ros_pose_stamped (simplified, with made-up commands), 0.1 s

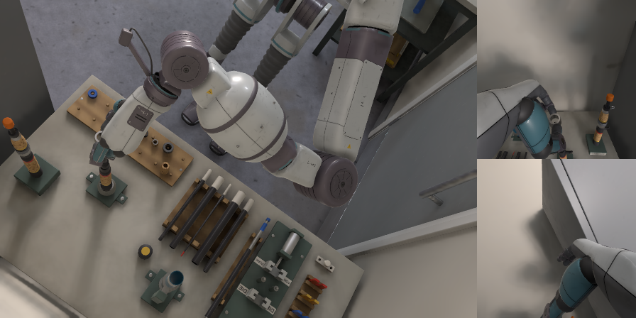R 586 -191 1483, 54 72 -43, 84 -48 25, 119, tips 21 -14 152, 30 130 154, 6 130 155. L 718 32 1104, 20 -35 -91, -90 -43 -3, 11, tips 25 -35 134, 26 -79 135, 9 -56 79. Camera 930 294 1957, -41 -4 -91, -62 74 25
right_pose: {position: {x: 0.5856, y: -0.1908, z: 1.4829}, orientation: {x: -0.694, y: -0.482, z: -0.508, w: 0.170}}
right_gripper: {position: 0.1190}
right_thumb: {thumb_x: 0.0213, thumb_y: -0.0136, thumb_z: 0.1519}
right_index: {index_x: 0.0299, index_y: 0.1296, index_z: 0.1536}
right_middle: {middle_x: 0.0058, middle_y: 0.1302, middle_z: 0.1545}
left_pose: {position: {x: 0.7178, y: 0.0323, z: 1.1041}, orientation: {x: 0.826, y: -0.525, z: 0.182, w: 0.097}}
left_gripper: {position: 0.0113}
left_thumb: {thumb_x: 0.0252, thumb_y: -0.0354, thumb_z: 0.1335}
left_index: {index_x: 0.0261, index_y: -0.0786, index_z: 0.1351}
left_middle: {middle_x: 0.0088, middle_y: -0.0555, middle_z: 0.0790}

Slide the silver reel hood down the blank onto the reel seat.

right_pose: {position: {x: 0.5855, y: -0.1910, z: 1.4829}, orientation: {x: -0.694, y: -0.481, z: -0.508, w: 0.169}}
right_thumb: {thumb_x: 0.0212, thumb_y: -0.0135, thumb_z: 0.1519}
left_pose: {position: {x: 0.7178, y: 0.0307, z: 1.0989}, orientation: {x: 0.826, y: -0.525, z: 0.182, w: 0.097}}
left_gripper: {position: 0.0000}
left_thumb: {thumb_x: 0.0260, thumb_y: -0.0416, thumb_z: 0.1318}
left_index: {index_x: 0.0272, index_y: -0.0723, index_z: 0.1325}
left_middle: {middle_x: 0.0088, middle_y: -0.0552, middle_z: 0.0792}
